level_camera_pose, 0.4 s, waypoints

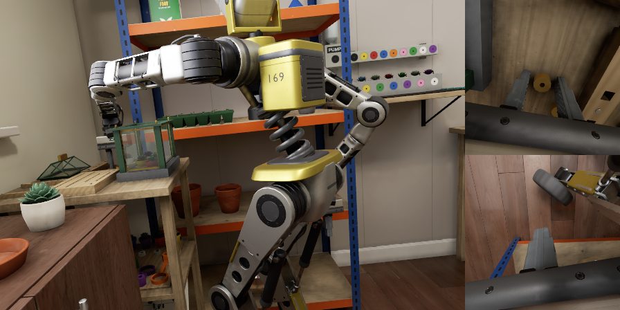R 302 505 1084, 0 99 -14, -98 -3 -20, 0. L -442 191 1132, 0 100 0, -100 0 -2, 36. Base. Camera 1033, -2 17 99, 99 10 0
R575626521500599486402497480000 L390548533500600500400500498036 B500500500

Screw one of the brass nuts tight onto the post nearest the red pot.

L390548533500600500400500498011
